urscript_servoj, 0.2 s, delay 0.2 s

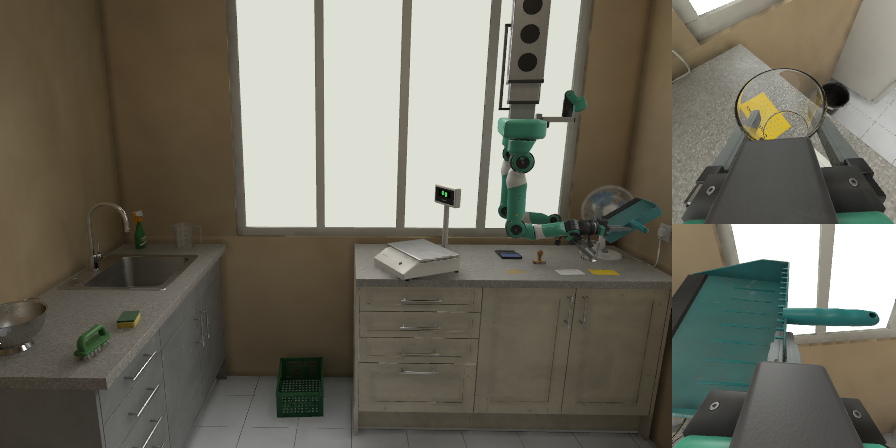R joints 0 -6 108 49 -18 -38, 473 -146 1197, 97 23 0, 22 -96 -17, 3. L joints -18 -8 100 9 -39 -11, 394 51 1011, 73 -33 -60, -41 -91 -1, 74. Torso joints 492. Base. Camera -232 -2514 1729, -25 94 -24, 97 26 0
servoj([0.0046, -0.1128, 1.8889, 0.8538, -0.3122, -0.6582]) # right
rq_move(246) # right
servoj([-0.3064, -0.1362, 1.7388, 0.1486, -0.6841, -0.1927]) # left
rq_move(20) # left
set_torso([0.492])
set_base([0.000, 0.000, 0.0000])

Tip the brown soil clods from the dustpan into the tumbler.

servoj([0.0091, -0.0583, 1.8853, 0.6815, -0.3595, -0.6300]) # right
rq_move(255) # right
servoj([-0.3583, -0.1247, 1.7576, 0.0887, -0.7084, -0.1144]) # left
rq_move(51) # left
